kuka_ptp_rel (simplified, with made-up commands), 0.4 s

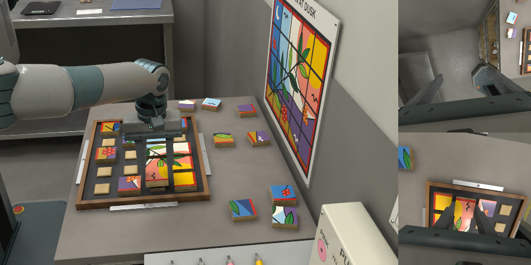R joints 101 62 -114 112 -91 74 -42, 541 -378 48, 0 0 -100, -100 -1 0, 53. L joints 102 56 -73 108 -74 113 -124, 527 341 312, 0 0 -100, 0 -100 0, 128. Torso joints 672. Base. Camera 569 -1169 673, 8 84 -54, 100 -10 0

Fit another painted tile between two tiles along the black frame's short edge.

R: PTP_REL {A1 -2.10, A2 -0.34, A3 -0.38, A4 -0.54, A5 -1.60, A6 -1.79, A7 0.24}
R: GRIP(47.2)
